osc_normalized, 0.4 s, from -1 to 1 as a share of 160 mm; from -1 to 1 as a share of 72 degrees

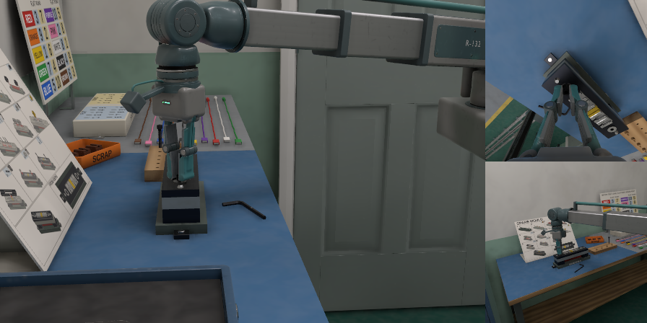R 759 378 944, 0 0 -100, 75 -67 0, 11. Base. Camera 743 1370 1217, -8 -96 -25, -100 8 0

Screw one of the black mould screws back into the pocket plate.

[-0.001, 0.000, -0.006, 0.000, 0.000, 0.086, 0.46, 0.000, 0.000, 0.000]
